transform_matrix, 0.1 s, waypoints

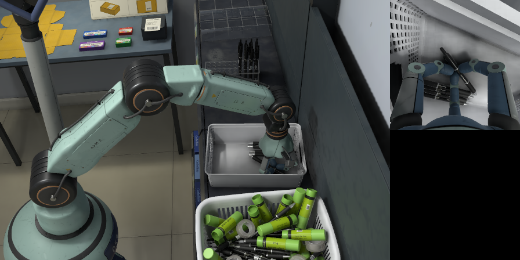R 576 115 2, 1 -1 -100, -97 23 -1, 8, tips 0 -12 130, 15 8 132, -7 2 132. Base. Camera 434 -744 1012, -7 72 -69, 100 1 -8
matrix: -0.232 -0.973 0.007 0.576 -0.973 0.232 -0.007 0.115 0.005 -0.008 -1.000 0.002; gripper: 0.008; thumb: 0.000 -0.012 0.130; index: 0.015 0.008 0.132; middle: -0.007 0.002 0.132
base: 0.000 0.000 0.000

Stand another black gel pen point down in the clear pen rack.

matrix: -0.219 -0.976 0.003 0.576 -0.976 0.219 -0.006 0.115 0.005 -0.004 -1.000 0.000; gripper: 0.000; thumb: 0.000 -0.009 0.129; index: 0.006 0.003 0.127; middle: 0.000 -0.001 0.126
